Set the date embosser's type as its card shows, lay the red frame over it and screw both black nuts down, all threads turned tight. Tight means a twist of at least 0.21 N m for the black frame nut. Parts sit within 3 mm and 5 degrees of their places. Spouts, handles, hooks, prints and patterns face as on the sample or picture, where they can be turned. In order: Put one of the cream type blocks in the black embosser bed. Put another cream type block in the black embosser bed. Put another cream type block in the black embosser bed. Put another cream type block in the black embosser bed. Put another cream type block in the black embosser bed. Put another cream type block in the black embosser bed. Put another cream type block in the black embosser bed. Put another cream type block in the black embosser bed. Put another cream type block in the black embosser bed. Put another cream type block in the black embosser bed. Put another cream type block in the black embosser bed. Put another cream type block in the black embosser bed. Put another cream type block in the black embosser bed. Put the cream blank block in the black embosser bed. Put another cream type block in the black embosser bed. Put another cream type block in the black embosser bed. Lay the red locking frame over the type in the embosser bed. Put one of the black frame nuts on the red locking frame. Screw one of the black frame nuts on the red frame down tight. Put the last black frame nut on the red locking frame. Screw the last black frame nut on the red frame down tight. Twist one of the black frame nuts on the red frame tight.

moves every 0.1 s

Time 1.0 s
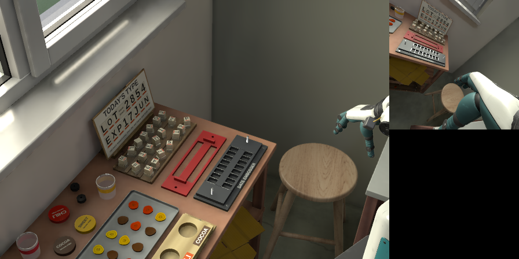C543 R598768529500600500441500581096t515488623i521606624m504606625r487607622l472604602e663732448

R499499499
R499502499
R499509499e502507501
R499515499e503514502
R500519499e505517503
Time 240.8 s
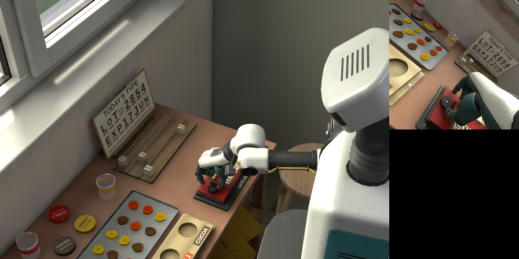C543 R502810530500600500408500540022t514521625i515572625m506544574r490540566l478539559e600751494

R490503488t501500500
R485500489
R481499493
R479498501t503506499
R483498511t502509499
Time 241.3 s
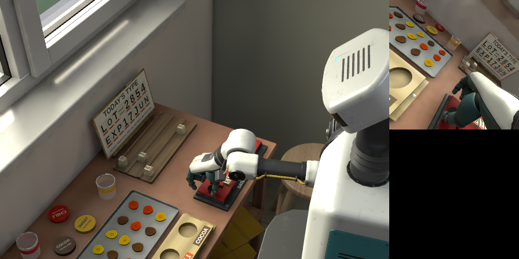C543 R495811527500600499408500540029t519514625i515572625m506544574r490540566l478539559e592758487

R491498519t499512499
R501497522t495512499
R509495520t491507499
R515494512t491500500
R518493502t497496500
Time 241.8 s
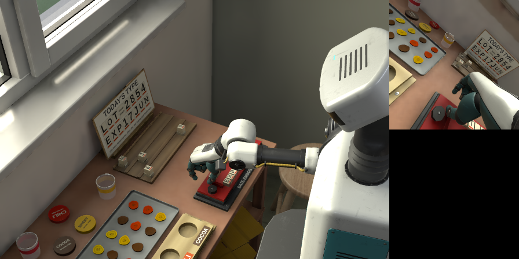C543 R498809535500600500408500540016t515527624i515572625m506544574r490540566l478539559e593753494

R515494496t500495501
Rt499494501
R501498499
hold
R500499500
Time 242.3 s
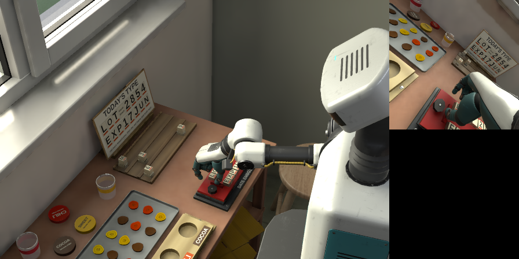C543 R501808534500600500408500540022t514521625i515572625m506544574r490540566l478539559e598750497

R501499498t501500500
R504502491
R505504485
R501505484
R495505486
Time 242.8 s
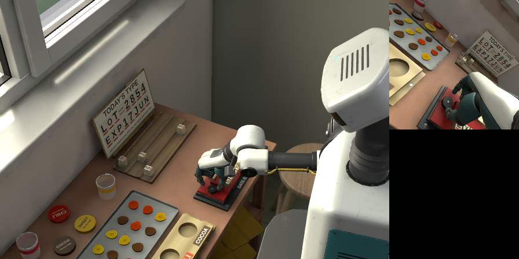C543 R502810529500600500408500540022t514521625i515572625m506544574r490540566l478539559e599752493

R487502488
R482499490
R480498497
R480498506t503508499
R487499515t501510499
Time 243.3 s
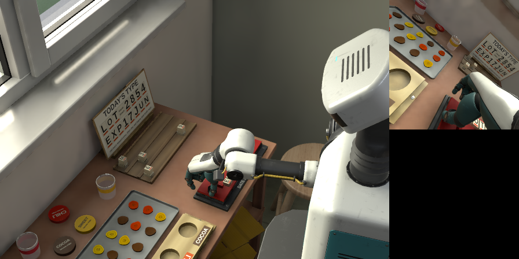C543 R494811527500600499408500540028t520515625i515572625m506544574r490540566l478539559e591758487

R496498521t497512498
R506496521t493509499
R512494517t490503500
R517493507t493499500
R518493498t497497500
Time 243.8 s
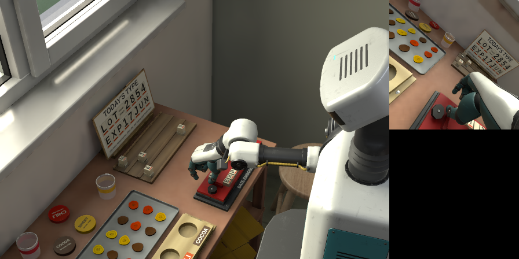C543 R499809535500600500408500540015t515528623i515572625m506544574r490540566l478539559e594753495

R516498489t499495501
R510503484t501495501
R502505483
R495505486t502497500
R487502488
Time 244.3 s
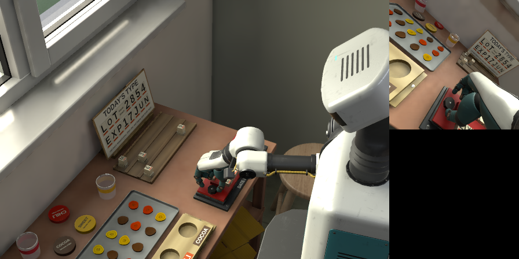C543 R501811528500600500408500540024t513519624i515572625m506544574r490540566l478539559e599753492

R482500490
R480499497t503504500
R480499506t503507500
R487498515t501510500
R496498521t498512499
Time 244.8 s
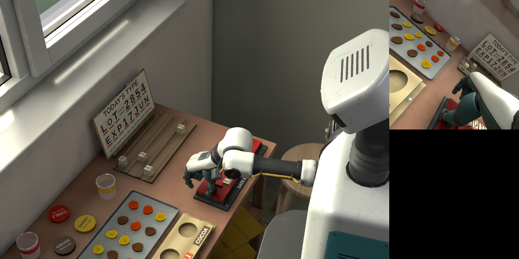C543 R494811529500600499409500540024t524519625i515572625m506544574r490540566l478539559e590758488

R505495521t493511499
R512494518
R518493508t491499500
R519493498t498496500
R516498488t499494500
